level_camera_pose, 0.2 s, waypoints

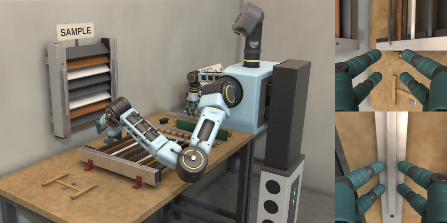R 159 652 2091, 1 100 0, -63 1 -78, 17, tips 19 -17 131, 19 16 131, -19 16 131, -19 -17 131. L -226 503 1347, -31 65 69, 60 70 -39, 26, tips 19 21 131, 19 -21 131, -19 -21 131, -19 21 131. Base. Camera 694, 0 29 96, 100 -1 0
R540663773501600500437501422017t500500500i500500500m500500500r500500500 L443626587469565569560570461026t500500500i500500500m500500500r500500500 B500500500

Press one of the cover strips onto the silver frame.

R540668772499600500437500422017i500501500 L443626587469565569560570461027i500499500 B500499500
